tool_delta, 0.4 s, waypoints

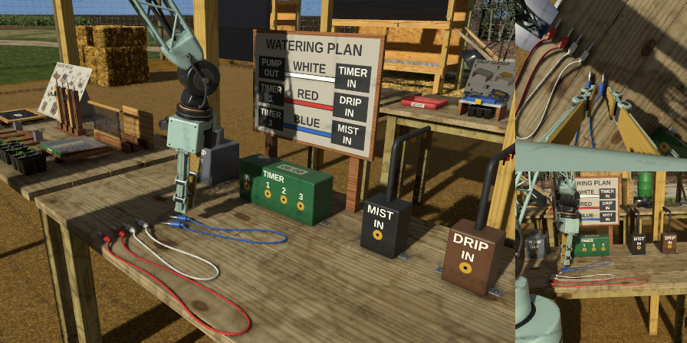R -190 478 1073, -15 99 4, 29 0 96, 28. Base. Camera 538, 0 34 94, 100 -1 0

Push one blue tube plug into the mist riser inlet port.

R499503509 B500500500
